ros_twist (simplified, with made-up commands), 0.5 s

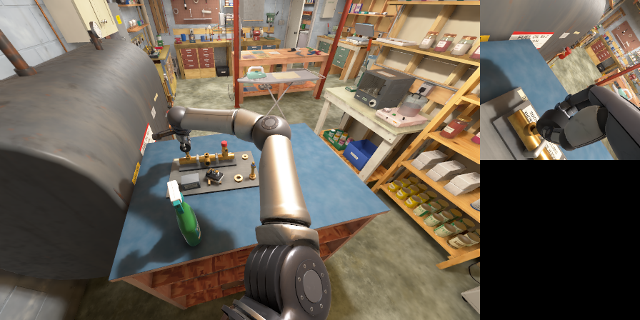R 590 -408 143, 0 0 -100, 80 -60 0, 14, tips 14 24 104, 18 51 106, 4 50 105, -10 49 102. Base. Head -57 43. Camera 98 -71 577, 39 -61 -69, -84 -54 0

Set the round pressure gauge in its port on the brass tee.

twist: {linear: {x: 0.011, y: -0.004, z: -0.011}, angular: {x: 0.00, y: 0.01, z: 0.01}}
gripper: {position: 0.000}
thumb: {thumb_x: -0.004, thumb_y: 0.000, thumb_z: 0.000}
index: {index_x: 0.000, index_y: 0.000, index_z: 0.000}
middle: {middle_x: 0.000, middle_y: 0.000, middle_z: 0.000}
ring: {ring_x: 0.000, ring_y: 0.000, ring_z: 0.000}
cmd_vel: {linear: {x: 0.000, y: 0.000}, angular: {z: 0.000}}
head: {pan: 0.00, tilt: 0.00}
